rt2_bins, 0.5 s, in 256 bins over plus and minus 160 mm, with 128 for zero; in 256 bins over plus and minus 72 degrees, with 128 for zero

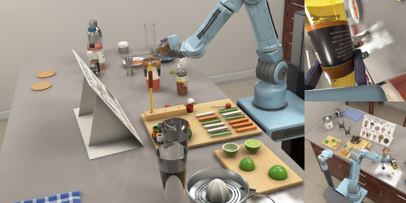R 502 -198 127, 47 -82 -34, -14 31 -94, 60. Base. Camera 930 1490 714, -18 -89 -43, -97 23 -8

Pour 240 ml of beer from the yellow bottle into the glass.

0 128 128 129 128 129 128 96 128 128 128
